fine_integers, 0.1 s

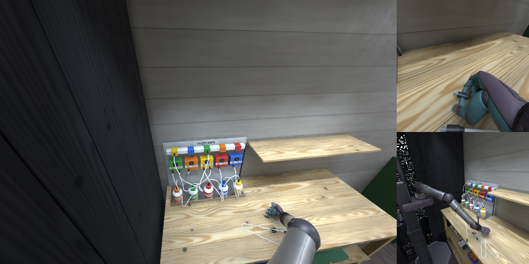R 566 -476 -2, 43 32 -85, 60 -80 0, 3, tips 17 33 106, 19 58 108, 6 43 74, -9 40 66, -21 39 60. Base. Camera 33 139 1010, 87 -11 -47, -13 -99 0
56562,-47601,-246,-27186,-8980,-7838,259,1744,3305,10643,1856,5819,10815,588,4309,7383,-948,4047,6587,-2144,3921,5959,0,0,0

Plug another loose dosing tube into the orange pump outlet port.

56574,-47587,-171,-27181,-8979,-7848,0,2045,5505,9243,2356,3719,9315,587,4293,7098,-948,4047,6298,-2042,3921,5670,9,-13,-4
